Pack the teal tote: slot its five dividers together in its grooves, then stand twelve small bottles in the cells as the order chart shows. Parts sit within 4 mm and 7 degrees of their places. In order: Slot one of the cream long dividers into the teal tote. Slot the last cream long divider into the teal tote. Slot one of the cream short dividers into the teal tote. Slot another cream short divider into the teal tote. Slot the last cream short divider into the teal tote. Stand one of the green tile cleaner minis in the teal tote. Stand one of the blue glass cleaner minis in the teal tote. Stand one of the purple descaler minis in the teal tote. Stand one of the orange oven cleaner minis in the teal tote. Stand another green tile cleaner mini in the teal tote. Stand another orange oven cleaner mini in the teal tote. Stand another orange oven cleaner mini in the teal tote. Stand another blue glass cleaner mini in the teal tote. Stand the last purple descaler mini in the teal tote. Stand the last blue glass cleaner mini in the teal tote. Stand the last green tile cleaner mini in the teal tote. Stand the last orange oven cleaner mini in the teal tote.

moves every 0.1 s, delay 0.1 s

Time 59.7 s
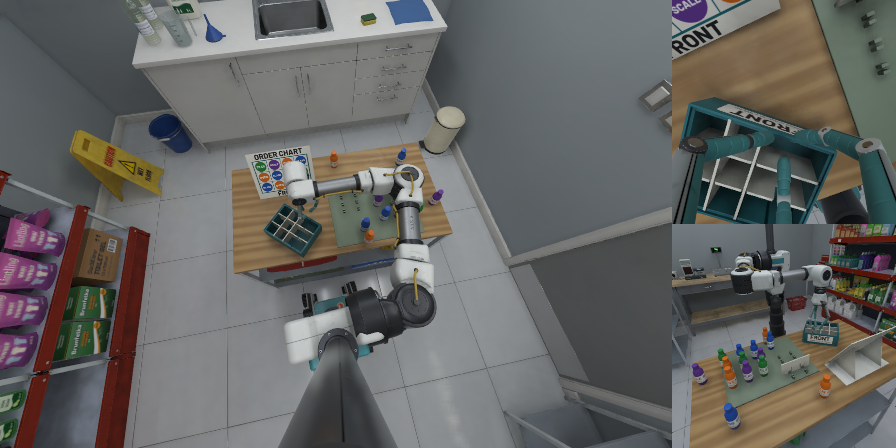C568 R470734358500600500573500431026t500481700i517510700m483510700e559662350

R552500546500522500500
R551501546500522500500
R551502546500521499500
R551503546500521499500
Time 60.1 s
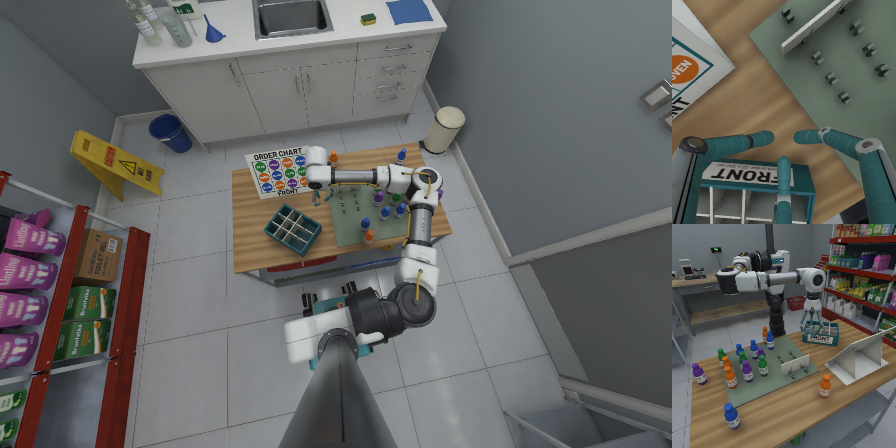C568 R488735376500600500551500414025t500481700i517510700m483510700e575662347

R552504546500521499500e527499491
R552505545501521500500
R550507544501519500500
R546510540501516500500
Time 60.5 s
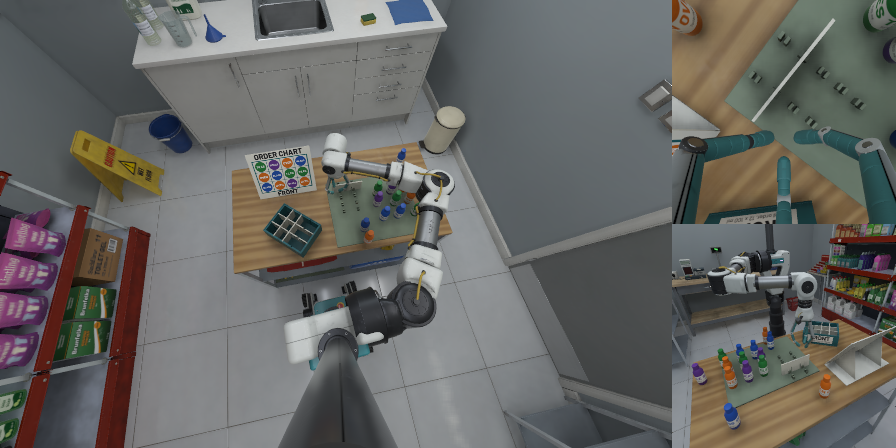C568 R503737389500600500532500405025t500481700i517510700m483510700e582662344

R536513532500511500500
R525513522500507499500
R513509511
hold
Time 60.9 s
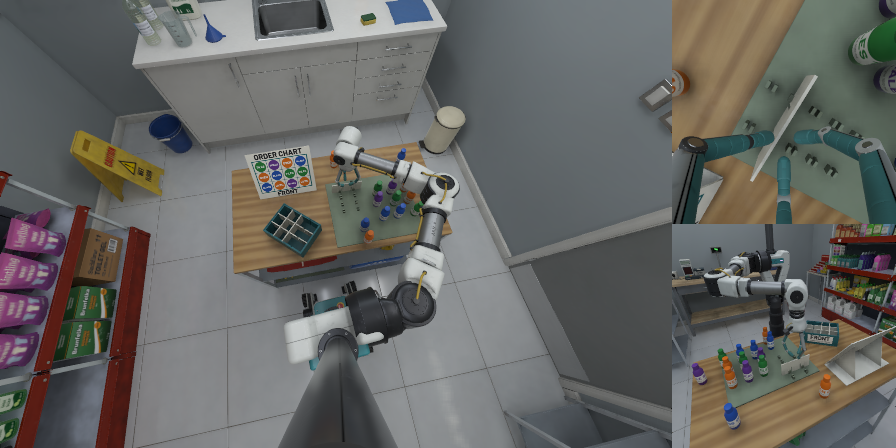C568 R514741400500600499520499402025t500481700i517510700m483510700e586664342

R501501500501500500500
hold
hold
hold
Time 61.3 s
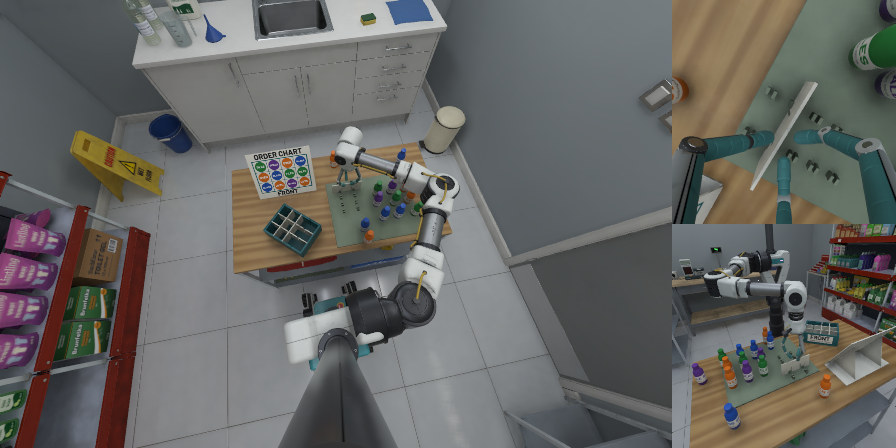C568 R515742401500600500520500402025t500481700i517510700m483510700e586664342

R499509499t500506500i496497500m504498500
R499518499
R499519499t500506500i495497500m504498500
R499512499t500506500i495498500m504497500
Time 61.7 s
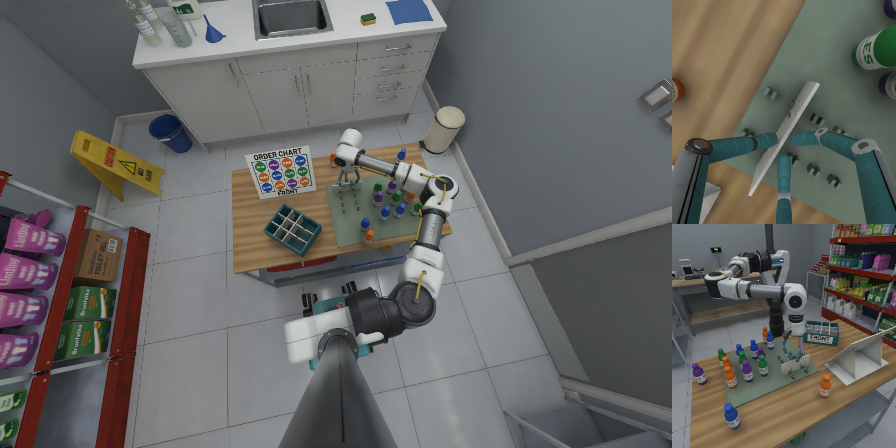C568 R515746401500600500520500402015t500487700i513507700m487508699e586666342

Rt500506500i495498500m504497500
Rt500506500i495497500m504497500
Rt500501500i495497500m505498500
R499499499i495496500m500500499
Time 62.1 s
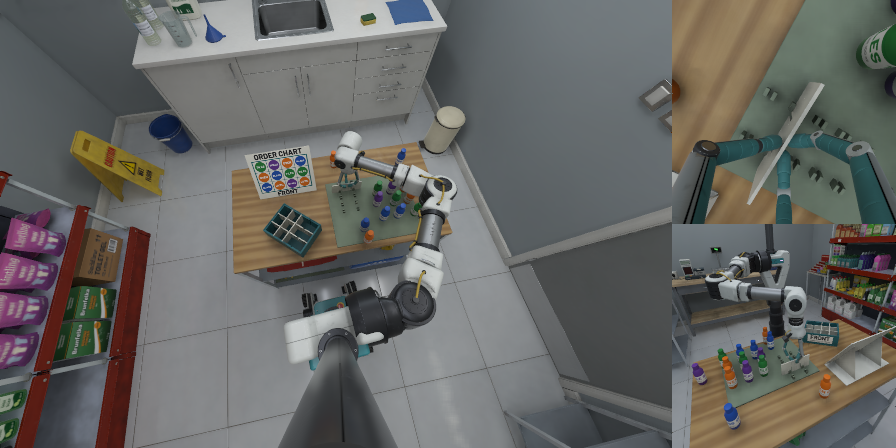C568 R515748401500600500520500402006t500491700i508505700m491506700e586667342

R499498499i494496499
R499496499t500507498i495496498m505496498
R499488499t500515494i487492493m515491494
R499478498t500522491i480486488m523486490e500489502
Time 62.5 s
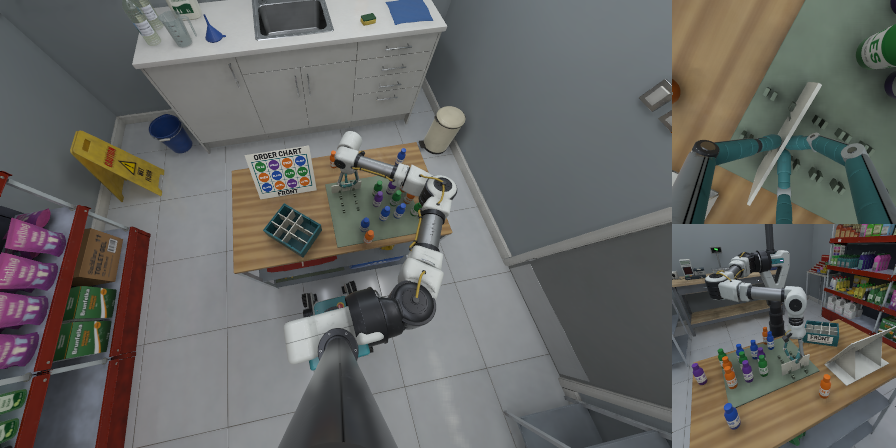C568 R515747401500600500520500402003t500491700i505504700m493505699e586667342

R496462495t500522491i479484488m521486490e501482502
R492450489500499500500t500520492e501477502
R482446477500495500500i478485488m521486489
R472450465500490500500
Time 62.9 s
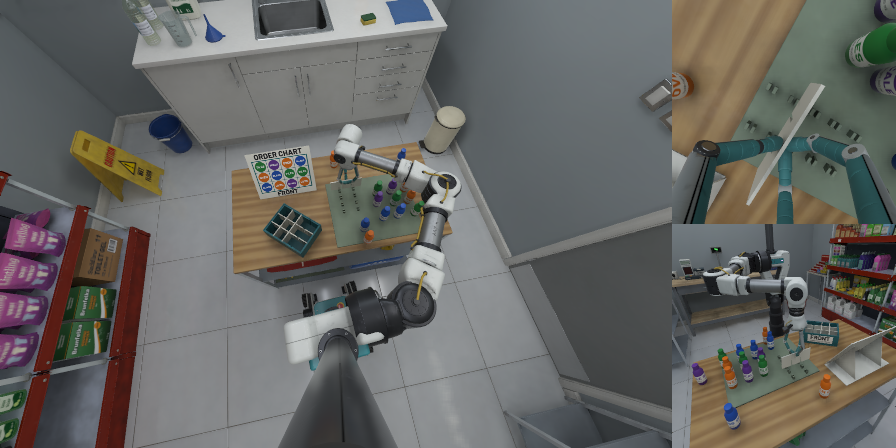C568 R512734398500600500521500402000t500493699i504504699m495504698e586660342

R462462454500484500500
R457474448500480499500
R454485444500478500500
R453492442499477500500e482496507
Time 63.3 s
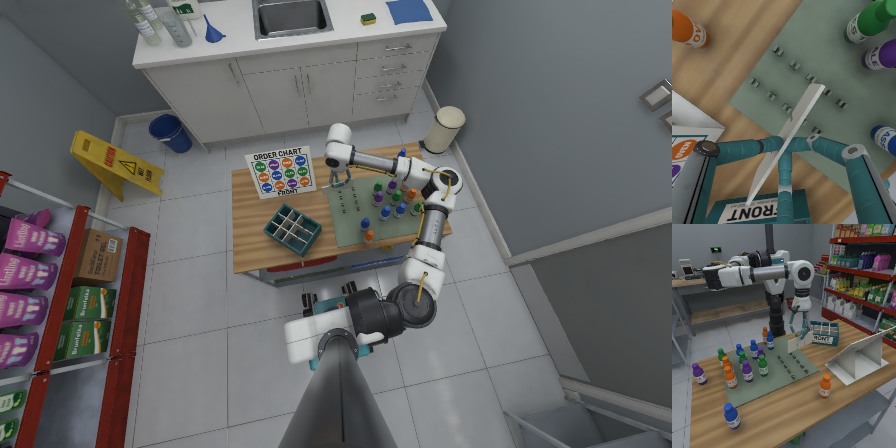C568 R502724385500600501537500407000t500493699i503504699m495504698e585657343

R452496441499477500500
R452498441499477500500
R451499441500477500500
R452500441500476500500
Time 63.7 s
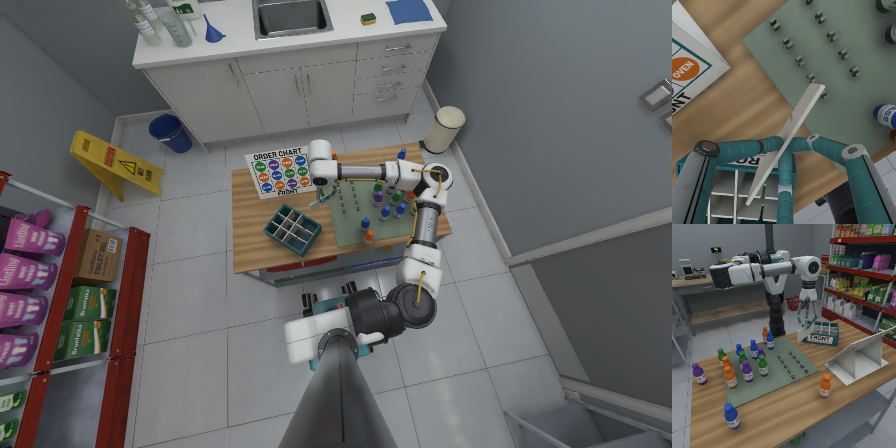C568 R485723364500600500562500422000t500493699i503504699m495504698e575656347

R452501441500476500500
R453503442499477500500e460501508
R456504446499480500500
R461506452499484500500
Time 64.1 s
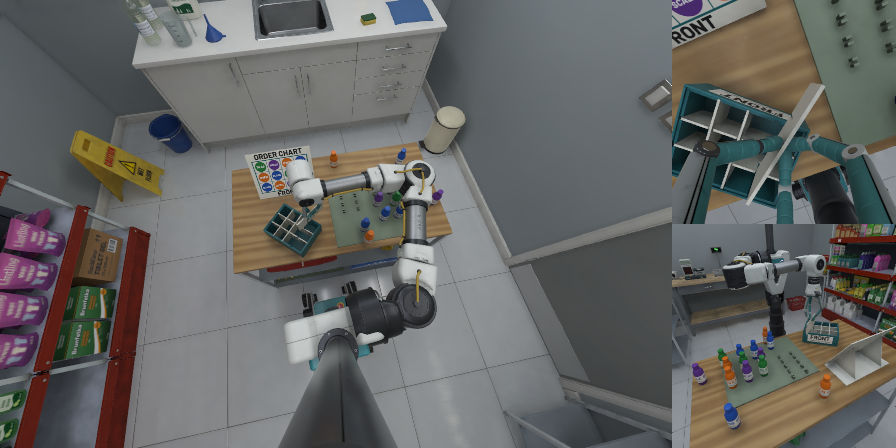C568 R472724348500600500578500438000t500493699i503504699m495504698e565656349

R470507462500489500500
R479508473
R488506484500497501500
R494503492
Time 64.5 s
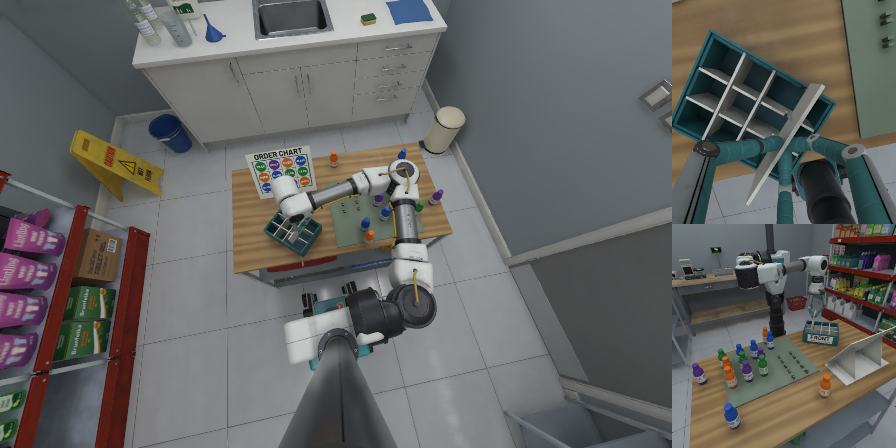C568 R463726335501600500586500448000t500493699i503504699m495504698e553657350

hold
hold
hold
R499504500499499501500
R499510500
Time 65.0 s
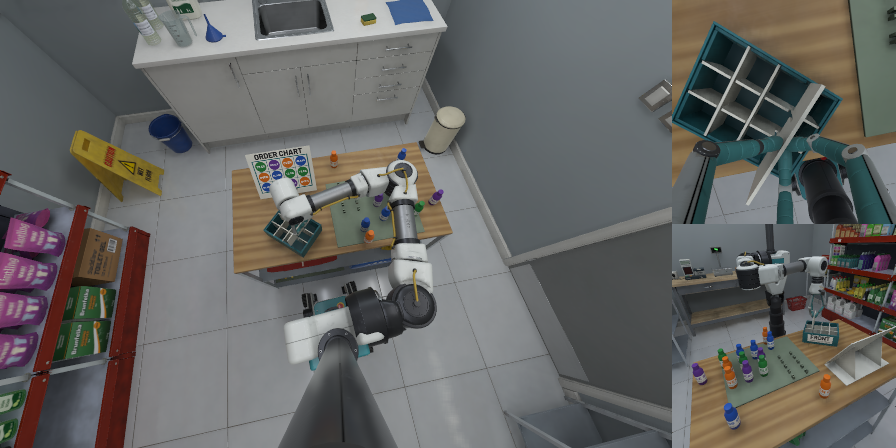C568 R462727335500600500586500449000t500493699i503504699m495504698e553658350

R499512500499499501500
R499509500
R499505499
hold
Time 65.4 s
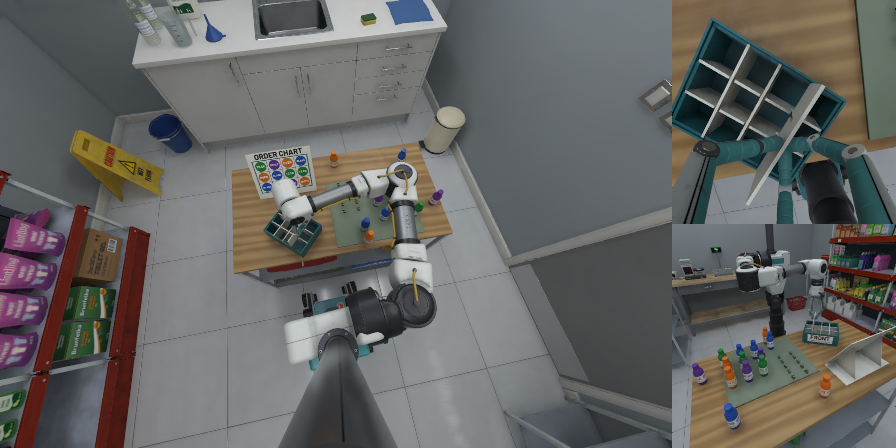C568 R462730335499600499586501450000t500493699i503504699m495504698e554661350

hold
hold
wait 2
R499499499500500499500
hold
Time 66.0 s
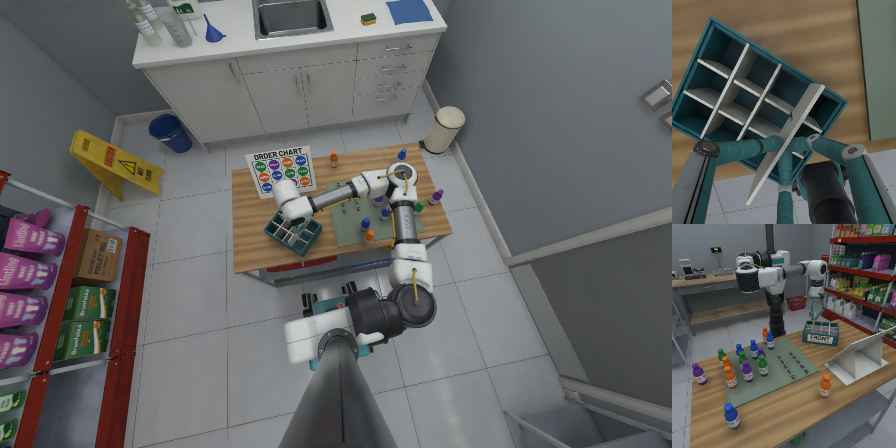C568 R462731335499600499586501450000t500493699i503504699m495504698e553661350

hold
hold
R499500499
R499501499
R499503499
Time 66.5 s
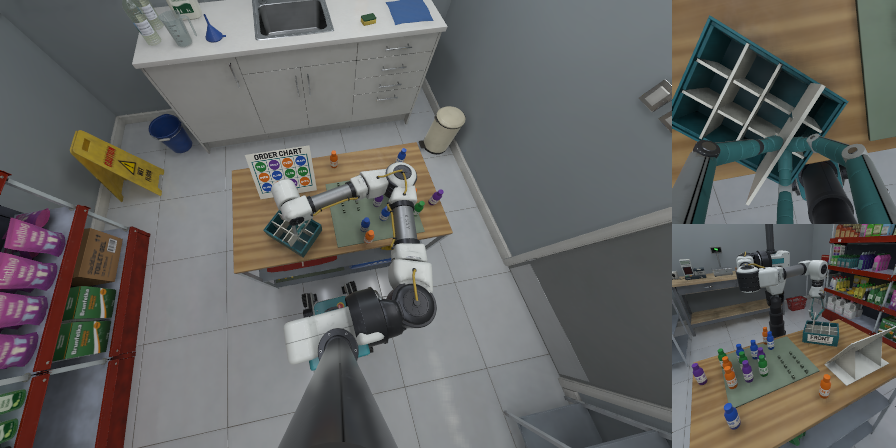C568 R462731335499600499586500450000t500493699i503504699m495504698e553661350

R499503498
hold
hold
Ri479484488
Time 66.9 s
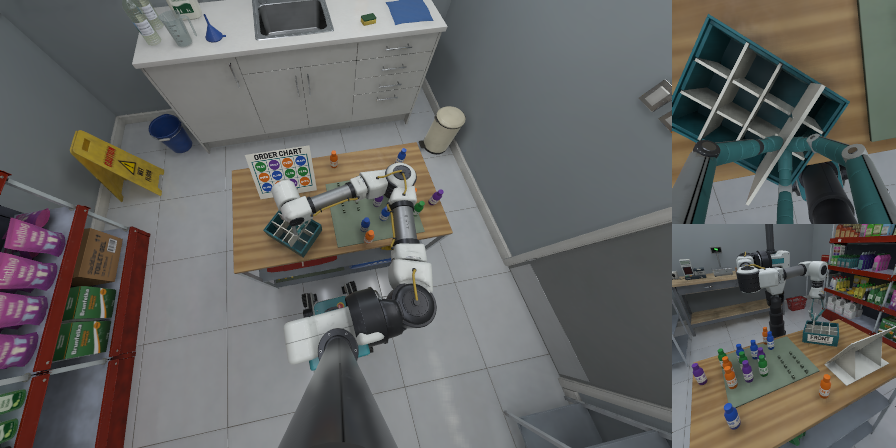C568 R462732335499600499586500450000t500493699i503504699m495504698e553661350

R500499499
hold
hold
hold
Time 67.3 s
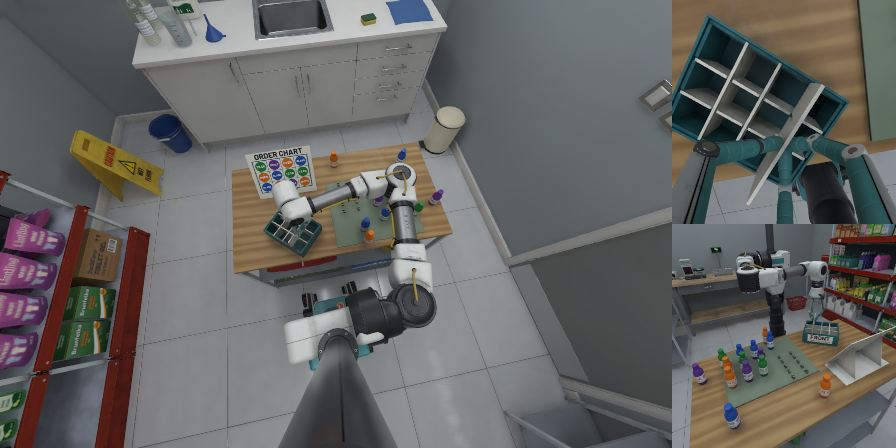C568 R462732335499600499586500450000t500493699i504504699m495504698e553661350

R499505499501500500500
R500511498
R500520498502500500500
R500524498
